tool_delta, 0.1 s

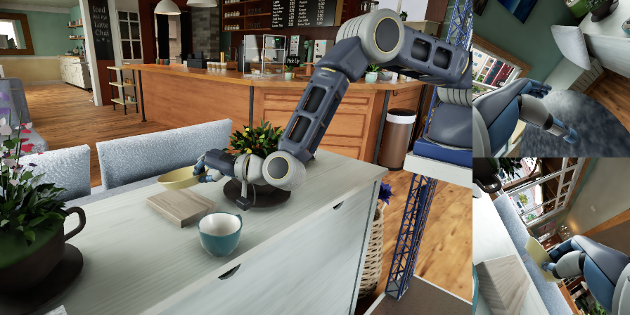R -81 293 646, -55 70 46, -69 -69 22, 0, tips 12 36 103, 16 49 106, 4 45 105, -9 48 100. L 455 28 331, 0 100 0, 74 0 67, 81, tips 13 10 103, 18 -89 104, 3 -89 105, -11 -90 102. Camera 408, 1 35 94, 100 -2 0

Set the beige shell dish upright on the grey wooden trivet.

R500494527506508512500t503521489i500478490m500494497r500494497 L500500500500500500500
